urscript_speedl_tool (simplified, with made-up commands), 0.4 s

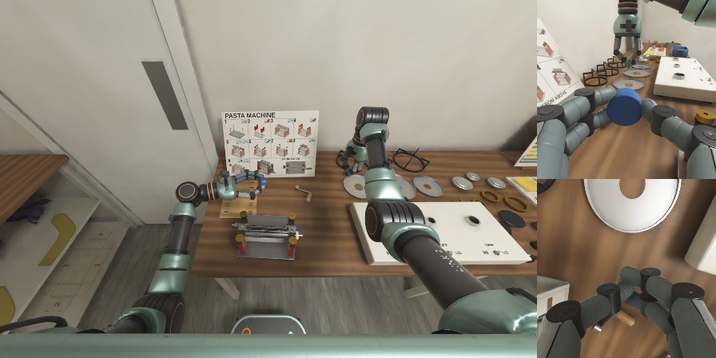R 316 539 506, 0 100 -1, 35 -1 -94, 0, tips 0 -1 142, 12 2 145, -12 1 145. L -28 491 409, 96 6 28, 28 4 -96, 21, tips 0 20 144, 12 -17 146, -12 -19 146. Base. Head 0 49. Camera 671, 0 76 65, 100 0 0

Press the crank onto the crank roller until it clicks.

right: speedl(in_tool([0.011, 0.006, -0.003, 0.05, 0.02, -1.09]), a=5)
right: rq_move(182)
right: set_thumb([0.000, -0.064, 0.015])
right: set_index([0.000, 0.056, 0.012])
right: set_middle([0.000, 0.058, 0.012])
left: speedl(in_tool([-0.071, -0.032, -0.165, -0.14, -0.92, 0.56]), a=5)
left: rq_move(243)
left: set_thumb([0.000, 0.000, 0.000])
left: set_index([0.000, 0.000, 0.000])
left: set_middle([0.000, 0.000, 0.000])
set_base([0.000, 0.000, 0.000])
set_head([0.00, 0.00])
